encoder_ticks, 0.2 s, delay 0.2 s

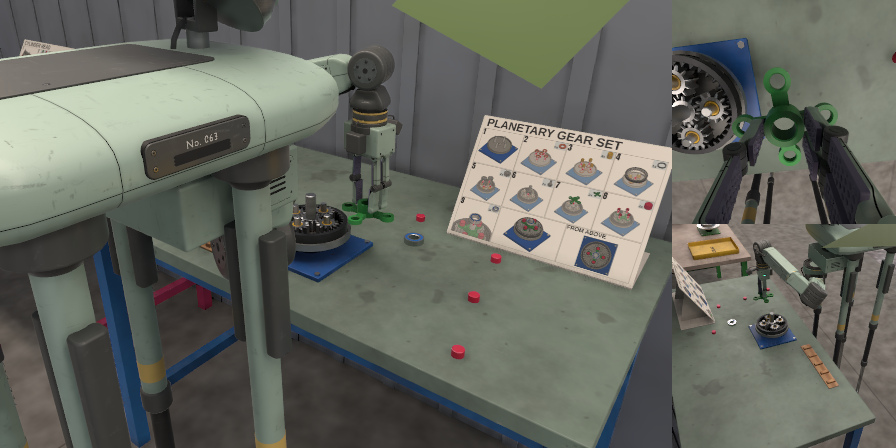R joints -66 106 55 130 54 104 -67, 513 -27 170, 0 -1 -100, -13 -99 0, 39. Torso joints 620. Base. Camera -328 -575 600, 72 54 -44, 60 -80 1
1300,3255,2672,3531,2663,3228,1286,39,620,0,0,2048

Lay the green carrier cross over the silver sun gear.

1122,3281,2649,3470,2644,3262,1516,27,620,0,0,2048
